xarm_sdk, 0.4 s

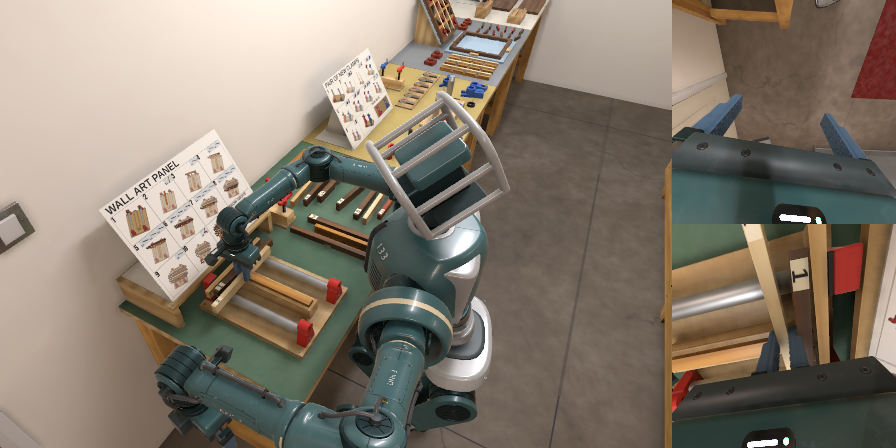R 514 -23 84, 0 0 -100, 97 -25 0, 13. L 370 448 230, 0 -1 -100, -90 43 0, 110. Base. Camera 69 730 1059, 17 -71 -68, -97 -23 1
right.set_servo_cartesian([513.6, -23.0, 83.8, -180.0, 0.2, 75.2])
right.set_gripper_position(104)
left.set_servo_cartesian([370.0, 448.3, 229.5, -179.8, -0.3, -115.3])
left.set_gripper_position(850)
base.move(0.0, 0.0, 0.0)

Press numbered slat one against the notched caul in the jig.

right.set_servo_cartesian([513.6, -23.3, 83.9, -180.0, 0.2, 75.3])
right.set_gripper_position(220)
left.set_servo_cartesian([369.9, 448.3, 229.6, -179.8, -0.3, -115.3])
base.move(0.1, 0.1, 0.0)
